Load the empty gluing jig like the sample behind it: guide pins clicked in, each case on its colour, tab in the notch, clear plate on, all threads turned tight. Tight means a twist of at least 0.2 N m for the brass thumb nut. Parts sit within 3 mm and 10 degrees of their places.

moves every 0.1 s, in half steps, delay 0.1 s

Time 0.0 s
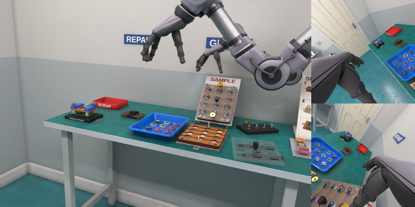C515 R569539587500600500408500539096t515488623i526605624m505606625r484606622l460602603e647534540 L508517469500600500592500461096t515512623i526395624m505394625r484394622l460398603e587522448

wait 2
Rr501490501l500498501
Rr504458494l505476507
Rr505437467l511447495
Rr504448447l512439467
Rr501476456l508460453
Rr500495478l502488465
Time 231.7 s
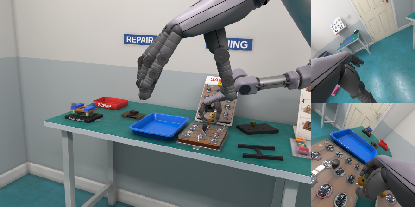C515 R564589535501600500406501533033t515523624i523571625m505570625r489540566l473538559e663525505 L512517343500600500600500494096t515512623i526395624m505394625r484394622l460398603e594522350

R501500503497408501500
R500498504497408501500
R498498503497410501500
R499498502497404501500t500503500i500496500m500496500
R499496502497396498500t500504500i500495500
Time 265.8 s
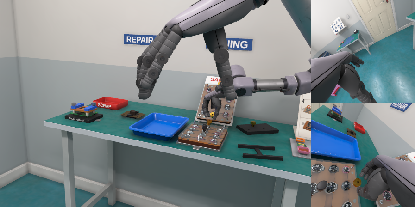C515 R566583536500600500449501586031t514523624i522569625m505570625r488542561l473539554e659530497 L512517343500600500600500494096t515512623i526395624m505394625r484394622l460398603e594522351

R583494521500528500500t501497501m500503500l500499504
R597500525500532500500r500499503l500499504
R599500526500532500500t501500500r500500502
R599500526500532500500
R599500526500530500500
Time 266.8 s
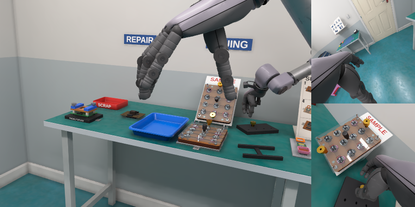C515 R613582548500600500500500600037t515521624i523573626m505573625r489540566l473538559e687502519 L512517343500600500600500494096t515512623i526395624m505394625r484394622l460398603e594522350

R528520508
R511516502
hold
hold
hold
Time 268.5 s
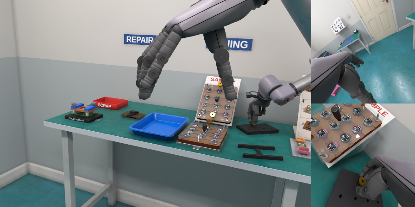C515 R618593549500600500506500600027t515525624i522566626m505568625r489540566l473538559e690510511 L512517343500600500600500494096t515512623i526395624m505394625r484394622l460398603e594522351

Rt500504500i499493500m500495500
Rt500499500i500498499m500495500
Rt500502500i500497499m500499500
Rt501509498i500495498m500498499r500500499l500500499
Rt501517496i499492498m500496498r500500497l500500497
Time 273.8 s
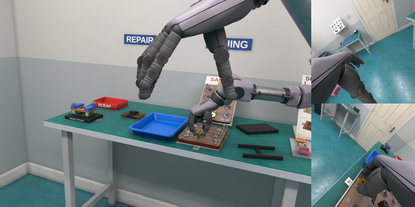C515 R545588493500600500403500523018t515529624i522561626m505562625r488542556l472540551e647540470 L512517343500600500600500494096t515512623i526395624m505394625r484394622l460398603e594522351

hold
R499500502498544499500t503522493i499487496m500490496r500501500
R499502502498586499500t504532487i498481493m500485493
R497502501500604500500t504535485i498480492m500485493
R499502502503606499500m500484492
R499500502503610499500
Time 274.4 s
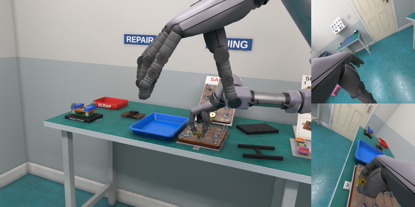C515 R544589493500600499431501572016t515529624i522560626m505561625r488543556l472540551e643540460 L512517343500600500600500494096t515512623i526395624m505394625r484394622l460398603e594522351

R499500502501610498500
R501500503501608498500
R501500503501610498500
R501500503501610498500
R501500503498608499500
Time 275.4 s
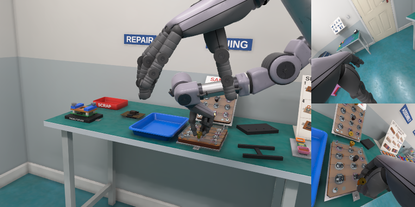C515 R545588494499600501595500532019t513528624i522561626m505563626r488543556l472540551e594517461 L512517343500600500600500494096t515512623i526395624m505394625r484394622l460398603e594522351

R499502497498438499500i500500499m500500499
R501504494498394499500t501499500i500501500m500499499
R500502496498386499500t500498500i500502500m500502500
R498500496500384500500t500494500i501508500m500507500r500499503l500499502
R499500497500380500500t500494500i501509499m500509500r500499505l500499504
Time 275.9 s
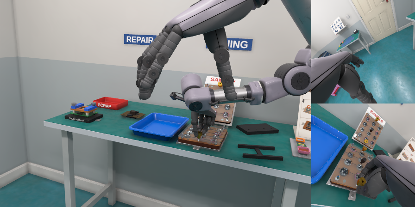C515 R545588494500600499553500585023t514526624i522564626m505565625r488543556l472540551e607527455 L512517343500600500600500494096t515512623i526395624m505394625r484394622l460398603e594522351

R502502497500384500500t501497500i501506499m500505500r500499505l500499504
R503500499502382501500t501500500m500501500r500499505l500499505
R502500501501380503500r500499505l500499504
R502500501499382502500i500499500r500498504l500499504
R502500501499384502500
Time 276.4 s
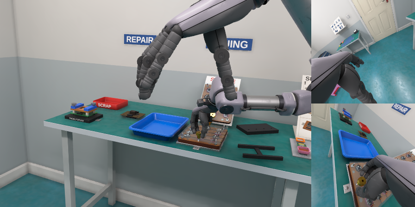C515 R545589493501600500453501588033t515523624i523571625m505571625r489541564l473538558e634539454 L512517343500600500600500494096t515512623i526395624m505394625r484394622l460398603e594522350

R500498500499384502500r500499501
R502498501499382502500
R501498503499382502500
R499498502498384503500
R499498502496382502500
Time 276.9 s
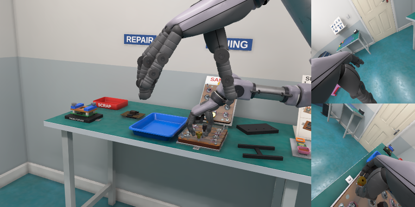C515 R546589493501600501400501505033t515523624i523570625m505571625r489540566l473538560e648539472 L512517343500600500600500494096t515512623i526395624m505394625r484394622l460398603e594522350

R499498502497382501500
R498496503497384501500
R497498501497382501500
R497496501497382501500t500502500i500499500m500499500
R497496501497382501500t500505500i500496500m500495500
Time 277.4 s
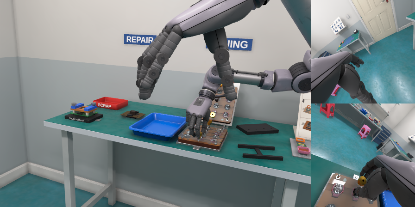C515 R546589494501600501445502416033t515523624i523570625m505571625r489540566l473538560e635531491 L512517343500600500600500494096t515512623i526395624m505394625r484394622l460398603e594522351

R497496501497382501500t500505500
R496498500498384499500t500505500i500496500m500495500
R497496498498390499500t500504500i500496500m500501500
R499494497499428497500t500504500i500501500m500501500
R501496498499470497500t500504500i500501500
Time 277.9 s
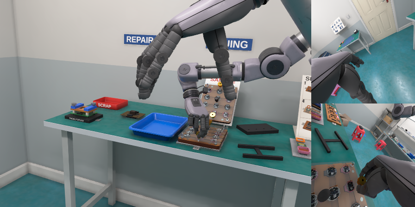C515 R545589494499600500540500408022t515529625i522566625m505566625r489540566l473538560e603518483 L512516343500600500600500494096t515512623i526395624m505394625r484394622l460398603e594522351

Rt500506498i500496499m500496499
Rt502519493i499489497m500489496r500501498l500500498
Rt504530487i499483495m500484494r500500497
R500500500500506500500t505533485i499483494m500486494l500500497
R500500500500546500500m500486494r500500497
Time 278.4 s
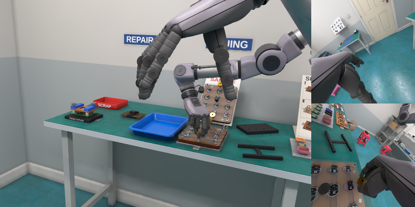C515 R545589494500600500544500410017t514532624i522564625m505563624r489540564l473538558e598515481 L512517343500600500600500494096t515512623i526395624m505394625r484394622l460398603e594522351

R501502498500588500500r500500497l500500498
R503500499499612502500i499483494l500500498
R501500498499614502500r500500497l500500498
R502500497499618502500
R502500497499618502500r500501497l500501498
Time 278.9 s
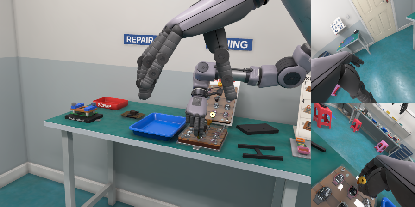C515 R545589494501600501465501406016t514533624i522564625m505563624r489540559l473538555e621527490 L512517343500600500600500494096t515512623i526395624m505394625r484394622l460398603e594522350

R500500496499616502500
R499500497499616502500
R498500496501616503500r500501499l500501498
R498500496501618503500
R498500496502616501500
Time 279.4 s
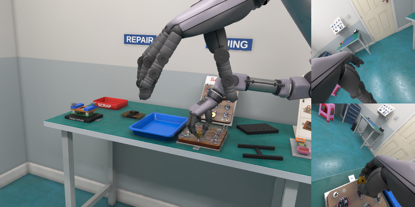C515 R546589493501600499400501494016t513533624i522564625m505563624r488542557l472539552e648538478 L512517343500600500600500494096t515512623i526395624m505394625r484394622l460398603e594522351

R497500498502616501500r500501499l500501499
R497500498503618499500
R497500498503616499500
R496500500503614499500
R496500500503618499500
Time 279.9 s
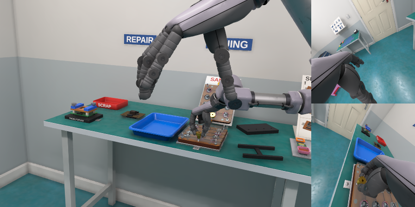C515 R545589493500600499444501583016t513533624i522564625m505563624r488543556l472540551e639540456 L512517343500600500600500494096t515512623i526395624m505394625r484394622l460398603e594522351

R496500500501616498500
R496498502501616498500
R496498502501618498500
R496500502501616498500
R498498503499618497500
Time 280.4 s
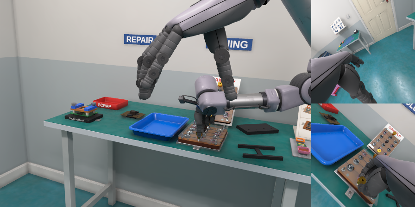C515 R545589493499600499534501594016t513533624i522564625m505563624r488543556l472540551e619534452 L512517343500600500600500494096t515512623i526395624m505394625r484394622l460398603e594522351

R498498503499616497500t506524491i499487496m500490496
R498498503499614497500t502509498i500496499m500496499
R501498503499602497500t500499500i500501500m500501500
R501498503499526497500
R500500500498440499500i500501500
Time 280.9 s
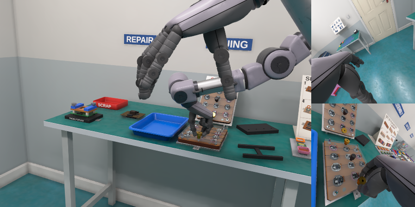C515 R545589494500600500596500529020t513530624i522565625m505565625r488543556l472540551e594516460 L512517343500600500600500494096t515512623i526395624m505394625r484394622l460398603e594522351

R502502497500394500500t501500500i500501500m500499500
R502500497500384500500t500498500i500503500m500502500
R500500500500384500500t501492500i501506500m500506500r500499503l500499502
R500500500502380501500t501492500m500507500r500498506l500499504
R503500499502384501500t501494500i500503500m500505500r500497507l500499504
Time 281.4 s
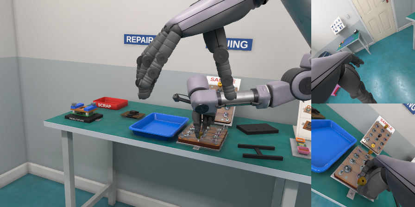C515 R545589493500600499534501594029t514526624i523570625m505569625r488542557l472540552e613531453 L512517343500600500600500494096t515512623i526395624m505394625r484394622l460398603e594522351

R503500499502382501500t501499500i500499500m500501500r500499506l500499505
R502500501502384501500m500499500r500500504l500499504
R502500501501384503500r500500503l500499504
R500498500499384502500
R502498501499384502500
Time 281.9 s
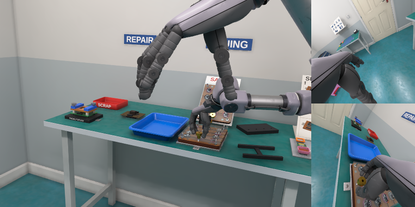C515 R545589493501600500436501577033t515523624i523571625m505571625r489540565l473538559e639540456 L512517343500600500600500494096t515512623i526395624m505394625r484394622l460398603e594522350

R501498503499384502500
R502500501499384502500
R499498502499382502500
R499498502499382502500
R499498502497384501500
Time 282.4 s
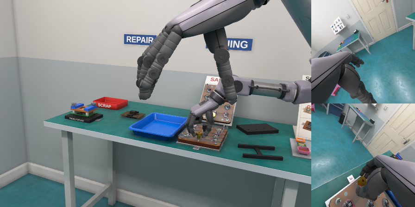C515 R546589493501600501401501484033t515523624i523570625m505571625r489540566l473538559e648538477 L512517343500600500600500494096t515512623i526395624m505394625r484394622l460398603e594522351

R499498502497382501500
R496498502497384501500
R496498502497384501500i500499500m500499500
R497498501498382499500t500504500i500496500m500496500
R497498501498384499500
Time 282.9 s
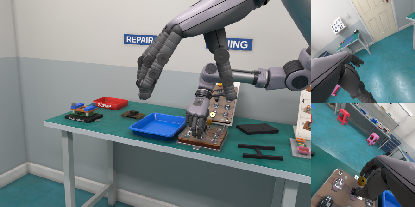C515 R546589494500600501464501407032t515523624i523570625m505570625r489540566l473538559e629529491 L512517343500600500600500494096t515512623i526395624m505394625r484394622l460398603e594522351

R497498501498384499500i500496500m500496500
R497496498499392497500t500503500i500496500m500496500
R498494496499428497500t500503500i500496500m500496500
Rt500503500i500501500m500496500
Rt500503500i500501500m500496500
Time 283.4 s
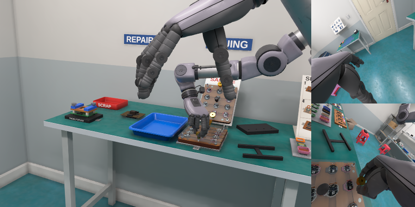C515 R545589494499600500544500410021t515528624i522565625m505564625r489540566l473538559e599516482 L512516343500600500600500494096t515512623i526395624m505394625r484394622l460398603e594522351

Rt500499500m500496500
R500500500501508498500t501505499i500496499m500498499
R502502501500546500500t502514496i499491498m500494497r500501498l500500498
R503502502500588500500t503524491i499487496m500490495r500500497
R506502501500610500500t503526490i499486496m500489495l500500497
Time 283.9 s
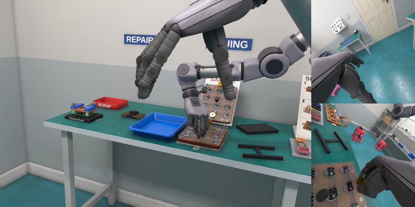C515 R545589494500600501525501403018t515531624i522565625m505562625r489540565l473538558e602518483 L512516343500600500600500494096t515512623i526395624m505394625r484394622l460398603e594522351

R504502500498616499500t504527489i499485495m500487494r500500497
R506500499497616501500t505530487i499483494m500485493r500500497l500500498
R505500496499614502500l500500498
R505500496499616502500r500500497l500500498
R503500495499618502500l500501498
